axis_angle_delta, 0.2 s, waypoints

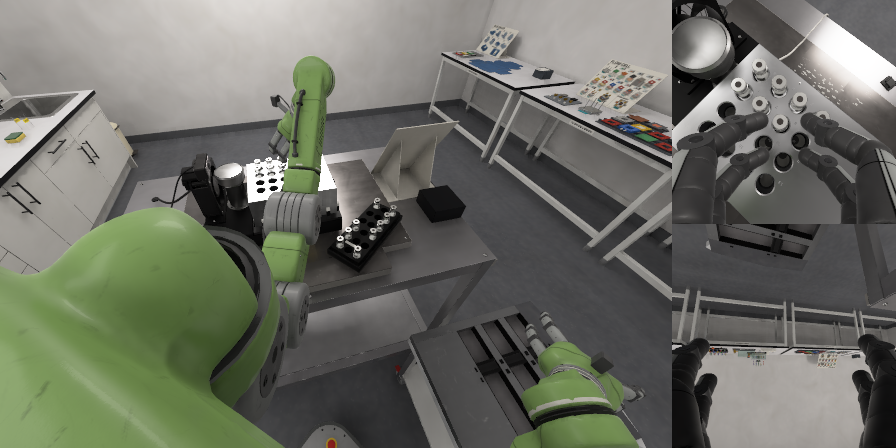R 500 -168 1178, 79 -23 -57, 28 96 0, 126, tips 18 -74 147, 18 74 147, -18 74 147, -18 -74 147. L 503 624 1279, -5 50 -87, 99 11 0, 28, tips 18 22 147, 18 -22 146, -18 -21 146, -18 22 146. Base. Head 42 46. Camera 93 57 1683, 52 46 -72, 67 -74 0

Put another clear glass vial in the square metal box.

right position: 0.0 -0.1 0.0; rotation: 0.43 0.82 0.38 0.1; thumb: 0.0 0.0 0.0; index: 0.0 0.0 0.0; middle: 0.0 0.0 0.0; ring: 0.0 0.0 0.0
left position: 1.4 -5.9 -0.3; rotation: -0.05 0.05 -1.00 7.6; gripper: 2.8; thumb: 0.0 0.0 0.0; index: 0.0 0.0 0.0; middle: 0.0 0.0 0.0; ring: 0.0 0.0 0.0
base: 0.0 0.0 0.0
